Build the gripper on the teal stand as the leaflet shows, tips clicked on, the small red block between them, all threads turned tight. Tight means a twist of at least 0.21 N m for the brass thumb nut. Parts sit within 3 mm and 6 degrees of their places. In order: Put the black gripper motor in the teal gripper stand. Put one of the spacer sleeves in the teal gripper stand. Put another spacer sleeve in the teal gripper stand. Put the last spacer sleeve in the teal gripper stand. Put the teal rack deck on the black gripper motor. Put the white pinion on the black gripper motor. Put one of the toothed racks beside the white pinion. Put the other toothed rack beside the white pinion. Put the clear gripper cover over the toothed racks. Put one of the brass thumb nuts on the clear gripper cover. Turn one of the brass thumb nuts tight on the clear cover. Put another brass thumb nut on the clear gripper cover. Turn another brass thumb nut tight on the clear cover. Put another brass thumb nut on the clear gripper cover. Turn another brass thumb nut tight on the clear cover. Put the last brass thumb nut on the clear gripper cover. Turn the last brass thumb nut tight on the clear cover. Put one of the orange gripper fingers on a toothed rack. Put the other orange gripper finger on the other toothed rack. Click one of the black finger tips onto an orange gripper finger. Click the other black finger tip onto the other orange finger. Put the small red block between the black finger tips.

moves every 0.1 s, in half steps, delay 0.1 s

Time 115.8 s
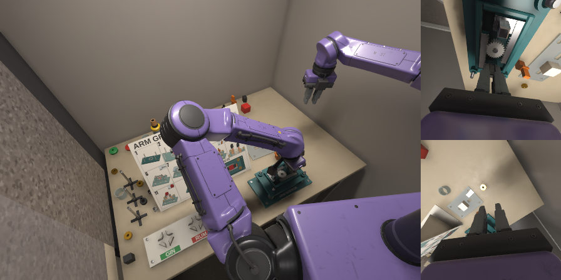C550 R591632406500600500600500490021e646579343 L567668350531594515456500590011e479575324

hold
hold
R500468500 L500500500500500500510
R500436500 L500494500
R500400500 L500470500
R499386498 L497442503e483484478
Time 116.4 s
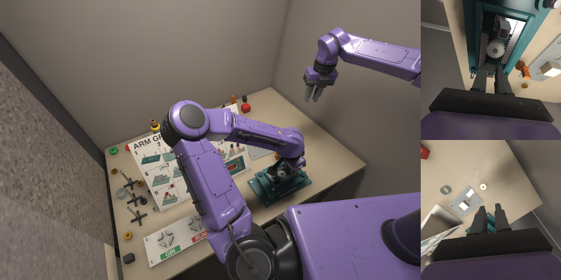C550 R591627406500600500599500490021e645577342 L567668350530594515456500590021e479575324

R499386498 L488428526498500506500e483486480
R499400498 L478434554495502511500e490496491
R498424499 L469460585491504516500e507510510
R499446502 L461488605490504520539e522520525
R501470502 L458508615489504524500e537528538
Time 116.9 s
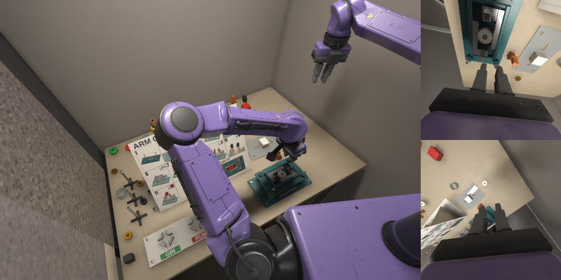C550 R590605405500600500599500490021e638569339 L564656358526596513457500590021e477573322

R502486501 L455518616489504524500
L454520614489504524500
L455522612491504524500
L459522603491504522500
L466524588494504519500e554540535
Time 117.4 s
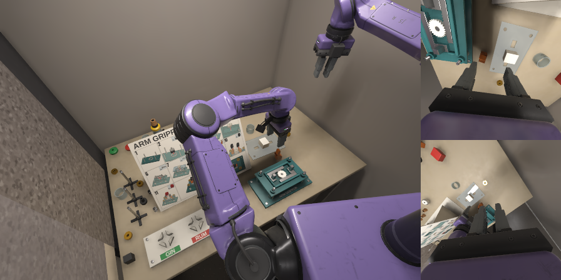C550 R591601406500600500599500490021e635568338 L555659382510599503460501591060e487580330

L476528560496504513500
L485532535500502508500
L494524515
L496514505
hold
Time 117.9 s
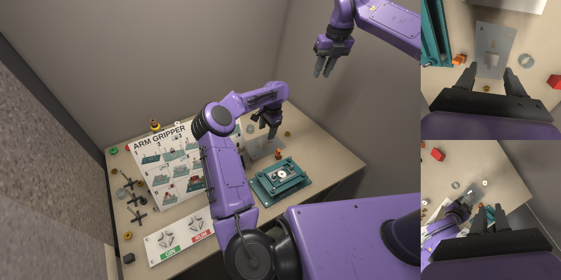C550 R591602406500600500600500490021e635568338 L550664394500600500462501592060e495587335

hold
hold
hold
L501520498
L499540496
L499558496
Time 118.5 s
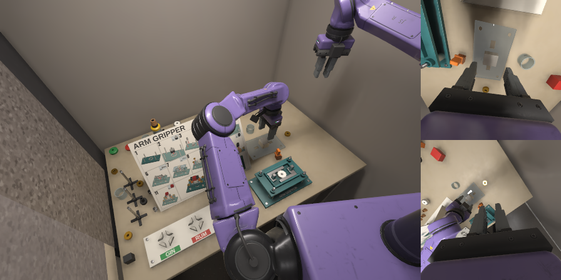C550 R591602406500600500600500490021e635568338 L550665395500600500462500592060e495587336

L499562498
L500562500
L500560500e503536511
L500552500
L500542500
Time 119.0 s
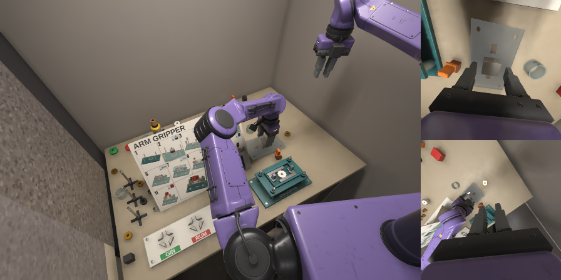C550 R591602406500600500600500490021e635568338 L550678394500600500462500592060e496592338

L500526500
hold
hold
L500500500500500500460
L500500500500500500460
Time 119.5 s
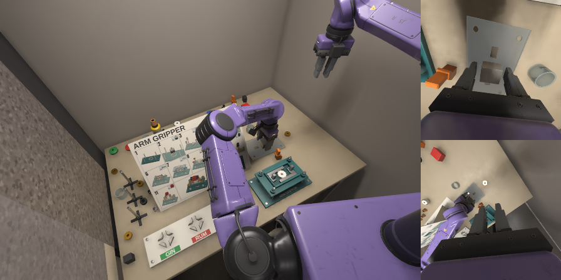C550 R591602406500600500600500490021e635568338 L550684394500600500462500592060e496596338

L500500500500500500460
L500500500500500500490
L500500500500500500490
L500500500500500500490
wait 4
L500468500
L501436498
L500402494
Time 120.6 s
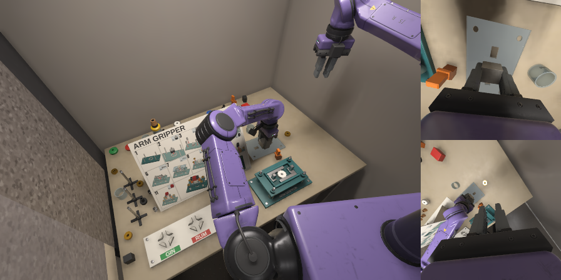C550 R591602406500600500600500490021e635568338 L550683394500600500462500592039e496595338

L504388480e483442478
L507388456500498500500e475436472
L512396431
L513406414498496499500
L516414405498496499500
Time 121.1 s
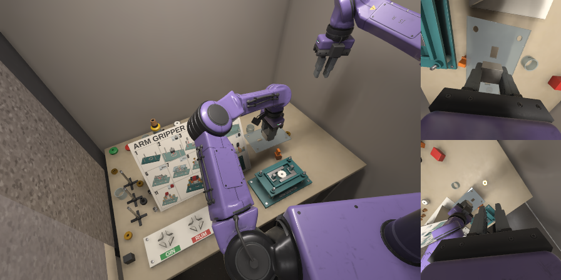C550 R591602406500600500599500490021e635568338 L551662389500600501461499592039e492582333

L517444394498496501500e473444457
L517478384498496501500e475458464
L519510378498496501500e480468469
L519524378498496499500e486472475
L516530388498496499500e494478479
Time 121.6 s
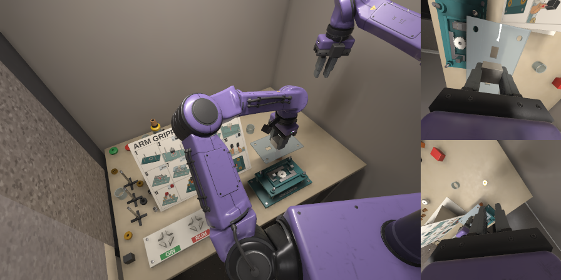C550 R591601406500600500600500490021e635568338 L554652366500600501458499591039e486571324

L514528402498496499500e498482485
L512522424e503486490
L509514447e504490495
L505508468e503496497
hold
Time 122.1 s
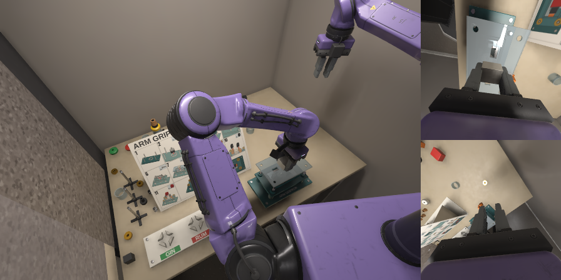C550 R591601406500600500599500490021e635568338 L557657347500600500456500590039e485567321

hold
hold
hold
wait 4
L498508499
L499518498
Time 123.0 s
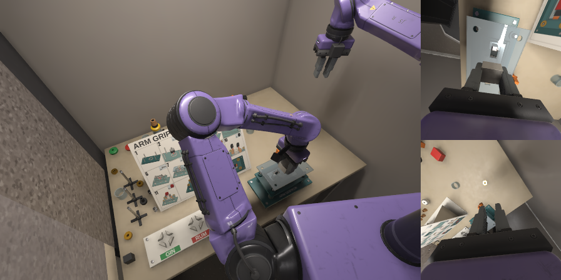C550 R591602406500600500600500490021e635568338 L557658345500600500456500590039e486567321

L499522498
L501520498
L500514500
hold
hold
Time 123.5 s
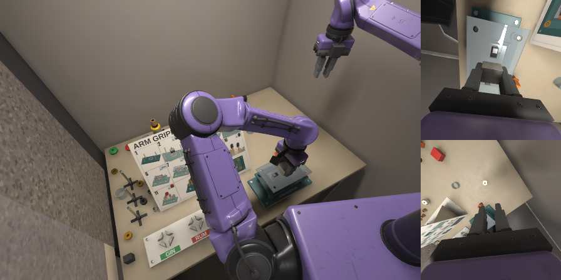C550 R591602406500600500600500490021e635568338 L557662345500600500456500590039e486568322

hold
L500510500
L500522500
L500528500
L500524500
hold
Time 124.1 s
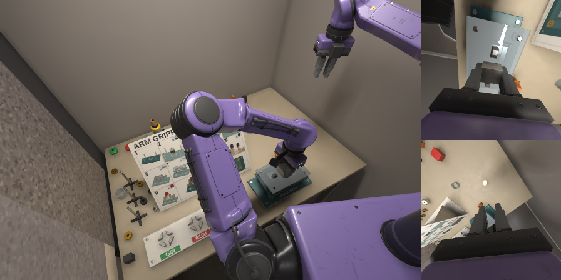C550 R591602406500600500600500490021e635568338 L557665345500600500456500590039e487569323

hold
hold
L501502498500500500510
hold
hold
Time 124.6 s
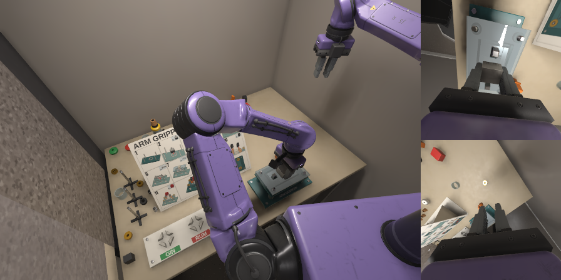C550 R591601406500600500600500490021e635568338 L557667345500600500456500590049e488569324

L500500500
L500496500
L500474500e490496493
L500452500
L500438500
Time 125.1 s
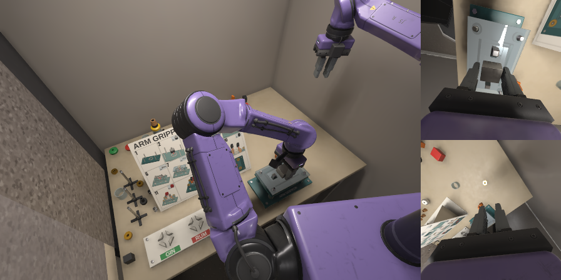C550 R591602406500600500600500490021e635568338 L557665345500600500456500590049e488569324

L501440498
L500450500
L500462500
hold
L500490500
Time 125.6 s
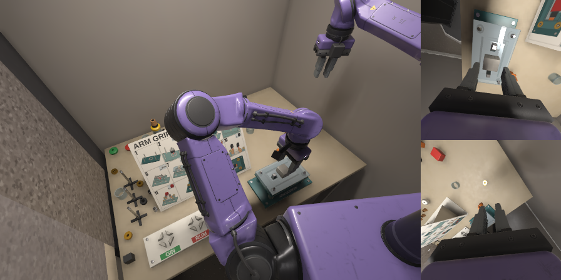C550 R591601406500600500600500490021e635568338 L557654345500600500456500590049e485565319

hold
hold
hold
B500500501
B500500507
B500500519
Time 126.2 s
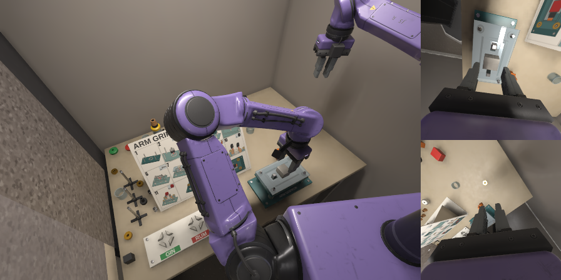C550 R590602406500600500600500490021e635568338 L557653345500600500456500590049e485564319

R496500499 L498500499 B500500534
B501500548
R492500499 L494500498500498500500 B501500558
B501500566
B500500571
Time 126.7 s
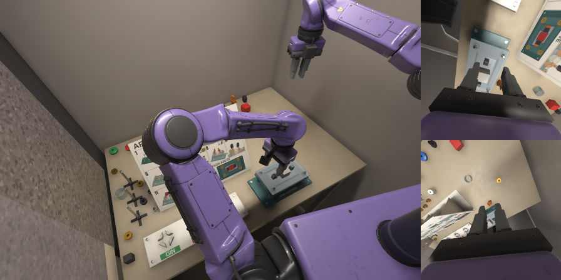C550 R566602407500600500600500506021e623568346 L543653342500600500441500581049e477564306

B501500574
R499498497 B501500574
B501500571
B501500566
B502500557
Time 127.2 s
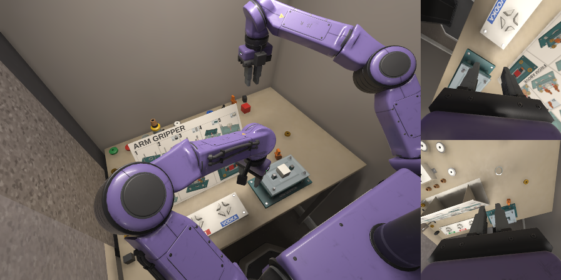C550 R525602399500600500594500533021e597568356 L521653330500600500422500562049e467564278

B502500547
R504500501 B501500535
R506500503 B500500521
hold
L504500502
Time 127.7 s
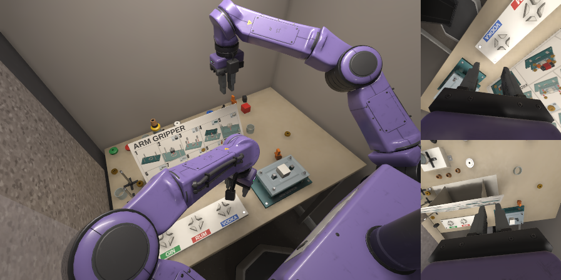C550 R506602391500600500589500546021e581568359 L511653322500600500414500551049e465564261

hold
R501500502
hold
hold
hold
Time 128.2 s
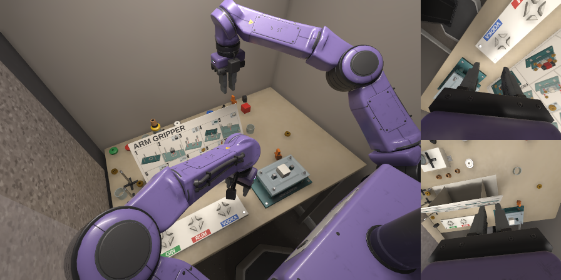C550 R507602392500600500589500545021e581568359 L511653323500600500414500551049e465564262

hold
hold
hold
hold
L472500492500476500500
L443502483500448500500
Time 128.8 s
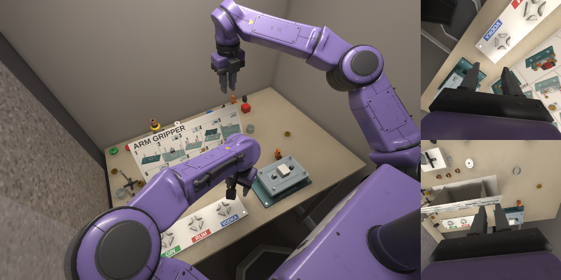C550 R507601392500600500589500545021e581568359 L512653323500600500414500551049e465564262

L408504474500418500500e482486436
L386504466500398500497e483486425
L371504464500386500500e484486421
L367506462500382500500e493486424
L367506462500380500500e496486432
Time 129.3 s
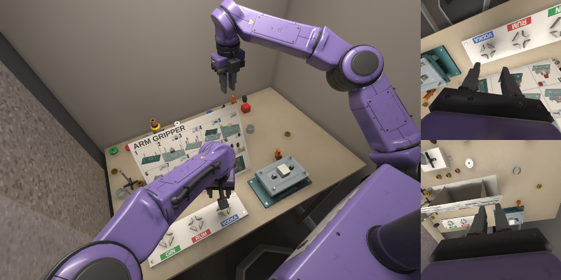C550 R507601392500600500589500545021e581568359 L493654318500600500400500496046e462562249

L367506462498380501500e501488441
L365504463498378501500e505488451
L364504462498378501500e508488461
L364504462500378503500e510488472
L364504462500378503500e511488485
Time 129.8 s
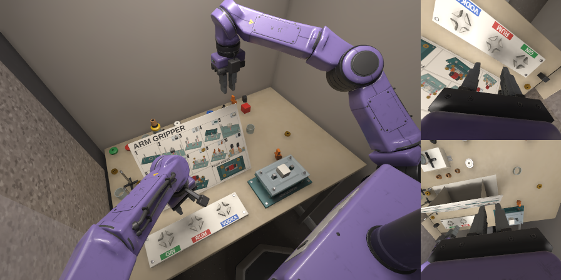C550 R507601392500600500589500545021e581568359 L465655310501600500440501420046e462560237

L362504463501378507500e516486500
L361504462499378511500e517484517
L360508460496380517500e519486537
L362516460493382519500e514492556
L376542464492394518500
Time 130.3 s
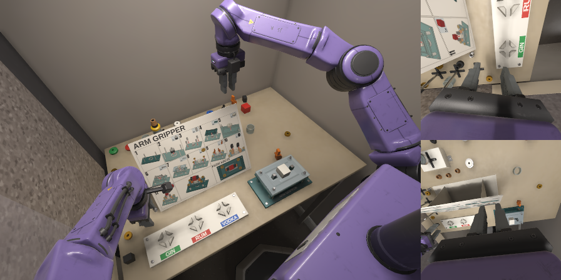C550 R507601392500600500589500545021e581568359 L436657302497600499525500403046e464557237

L396568468492410515500
L421586476492432512500
L442588482492450509500
L461574489495466507500e478544548
L475554493497478505500e481534530
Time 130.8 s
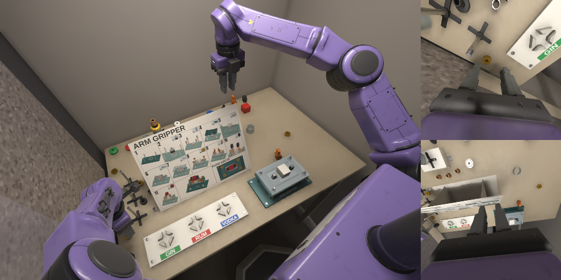C550 R507602392500600500589500545021e581568359 L415670295491599488577499437046e462563252

L488532495e489520515
hold
hold
L501500502500500500500
hold
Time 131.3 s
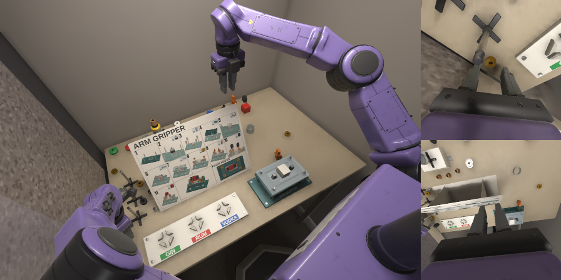C550 R507601392500600500589500545021e581568359 L412677294490598486583500445046e460567256

hold
L500500500
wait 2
L500520500
L497538500
L497548500
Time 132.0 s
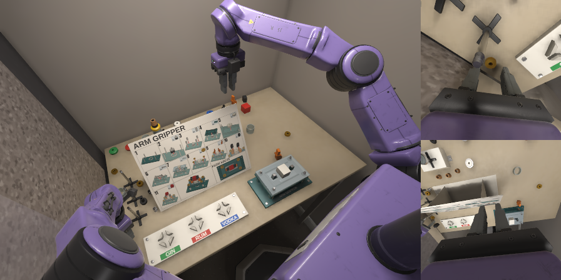C550 R507601392500600500589500545021e581568359 L412679294491598485583500445046e459568256

L498540501
L500526500
hold
hold
L502500499500500500460
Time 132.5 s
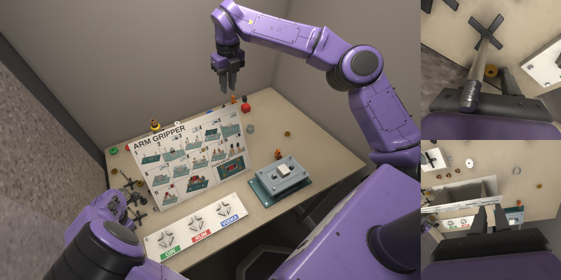C550 R507601392500600500589500545021e581568359 L412685294490598485583500445046e458572259

L500500500500500500460
L500500500500500500463
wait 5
L507468502500502500500
L518440506502506499500e519460473
L551426514505516496500e528444462
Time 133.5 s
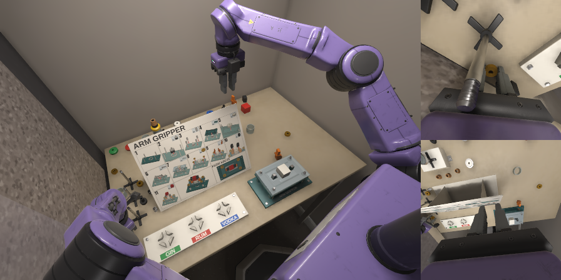C550 R507602392500600500589500545021e581568359 L412685294490598485583500444026e458571259

L586434523508528493500e533442458
L614452531511538491500e535446461
L628468535509542489500e532456467
L634478535511544488500
L634482535509544487500
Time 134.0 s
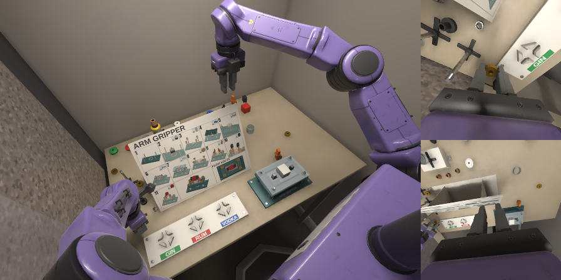C550 R507601392500600500589500545021e581568359 L429672299492599493570501429026e465559251

L634482535508544488500
L635480534506544489500e522480492
L635482534503544492500e524482500
L634482532500544494500e526482509
L634482532500544497500e533484519
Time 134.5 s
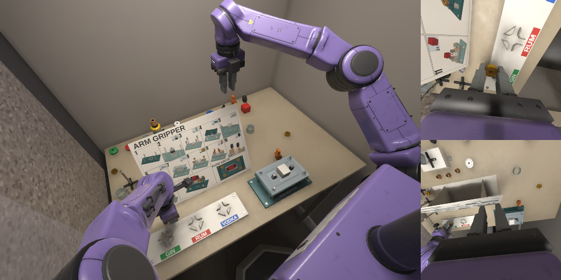C550 R507601392500600500589500545021e581568359 L457668307498600500544501410026e471554249

L634480532500544497500e535484525
L634482532500544497500e536486530
L634482532499546498500e534490534
L634482532500546500500
L634482532500544500500
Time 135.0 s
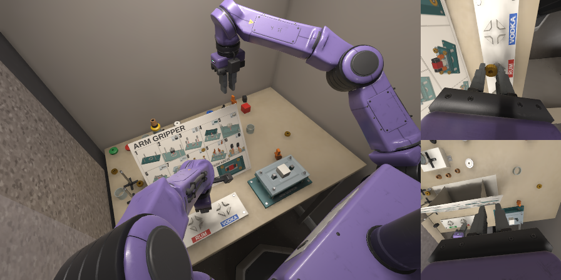C550 R507601392500600500589500545021e581568359 L485664313499600500513500401026e479550254

L634482532501544502500
L632482534501544504500e555496545
L631482532502544509500e563496546
L631482532502544511500e572498546
L632482534503544513500e578500544
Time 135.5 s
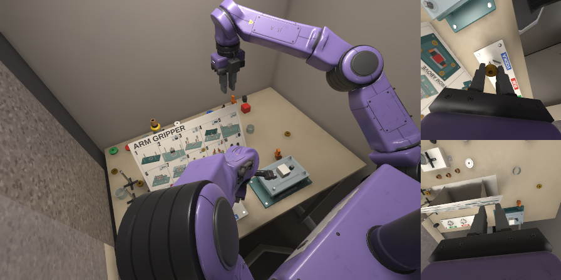C550 R507601392500600500589500545021e581568359 L512660320496600501481500402026e491548263

L629482533505544512500e579504540
L618484530505540512500e565508536
L602486526505536509500e543514534
L579488521505526506500e526516530
L556492515504518505500e511514525
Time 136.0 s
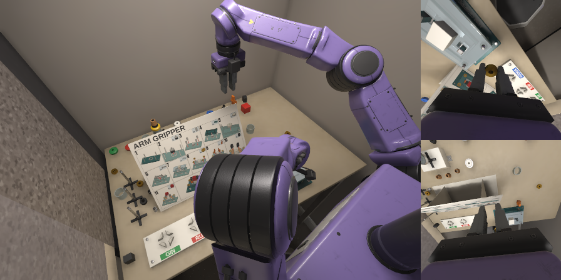C550 R507601392500600500589500545021e581568359 L538656327487599506453499412026e506549271

L532494509503510503500e503510516
hold
hold
hold
hold
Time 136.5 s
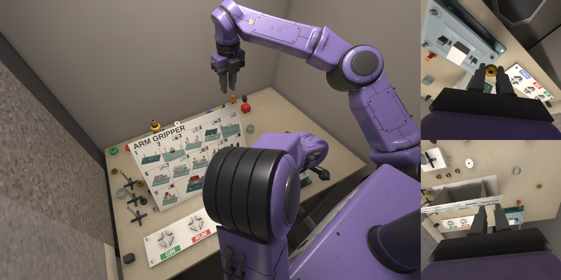C550 R507601392500600500589500545021e581568359 L545655329485598509445500416026e507551275

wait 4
L499522498
L500542497
L499550496e507516523
L500542497e498518523
L500534500e491518521
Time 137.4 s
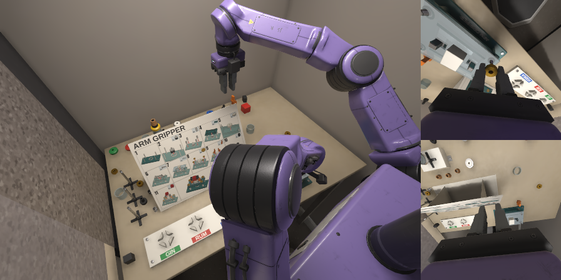C550 R507601392500600500589500545021e581568359 L545662329485598509445499416026e509553277

L500526500e492516518
L500518500
hold
hold
hold
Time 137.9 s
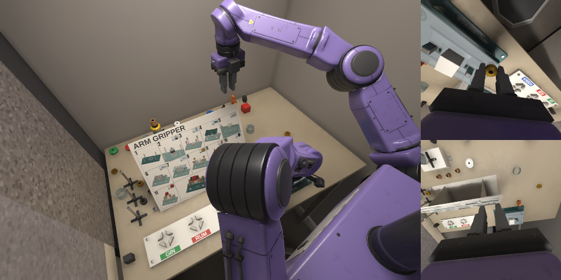C550 R507601392500600500589500545021e581568359 L545665329485598509445500416026e507556281

L498504501500530500500
L500504503500560500500
L501504502500580500500e444518509
L501504502500582500500
L501504502500560500500
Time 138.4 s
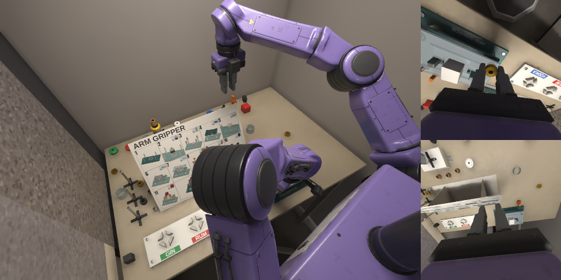C550 R507601391500600500589500545021e581568359 L545665329489598514422500438026e503557281

hold
hold
hold
hold
L500504500499502498511
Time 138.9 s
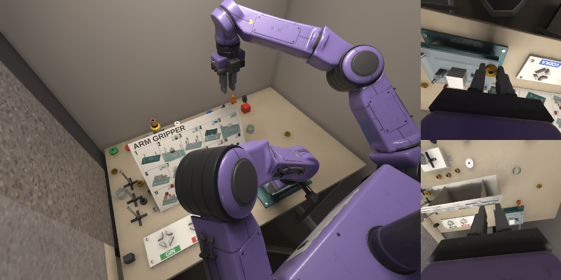C550 R507601392500600500589500545021e581568359 L545665329492598516411500455026e497559282

hold
hold
L498500501500500500500
L500500500499500498500
L502502499489500494500
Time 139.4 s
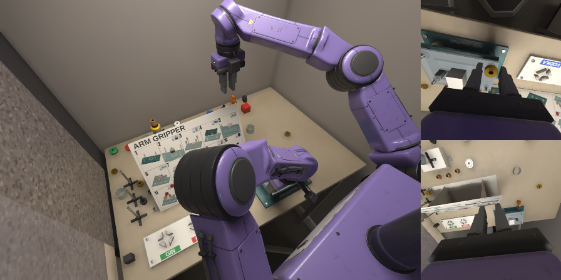C550 R507602392500600500589500545021e581568359 L545666329492599515411500455037e497559282

L502504496480500489500
L500504497475500487500
L500504497478494490500
L500502500486460493500e497510508
L502502499493424495500
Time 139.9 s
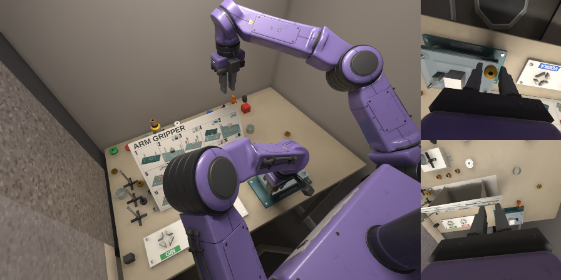C550 R507602392500600500589500545021e581568359 L545667329499600502412500453037e491564284

L502500499499396498500
L502500499500386500500e555462481
L500500500500382500500
L498500501500382500500
L498498501502382499500e560470480
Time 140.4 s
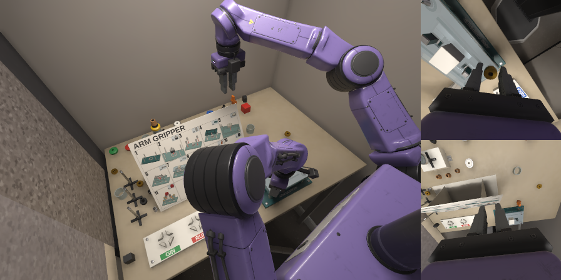C550 R507601392500600500589500545021e581568359 L546667328500600500469500405037e500559282

L498498501502390499500e539482487
L500500500500422500500
L500500500500458500500
hold
L500500500500496500463
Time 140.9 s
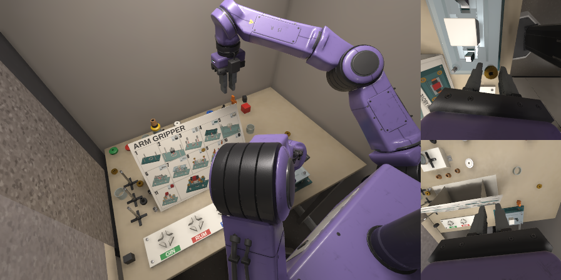C550 R507601392500600500589500545021e581568359 L546667329500600500528500404037e508555280

L502500499500500500500e493502501
hold
L500500500
L500500500500508500500
L500500500500546500500
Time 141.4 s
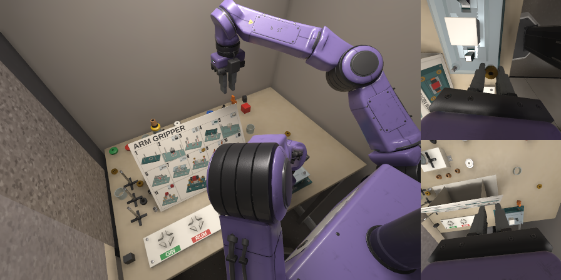C550 R507602392500600500589500545021e581568359 L546667328500600500529500404027e508555280

L500500500500590500500e451522516
L500500500500622500500
L500500500500636500500e426542524
L500500500500640500500
L500500500500640500500e427554523
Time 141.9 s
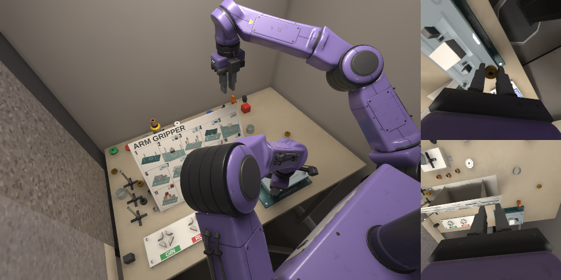C550 R507602392500600500589500545021e581568359 L546667328500600500459500409027e499559283

L500500500500640500500
L500500500500640500500e436562521
L500500500498640501500
L500500500498640501500e448566519
L500500500498640501500
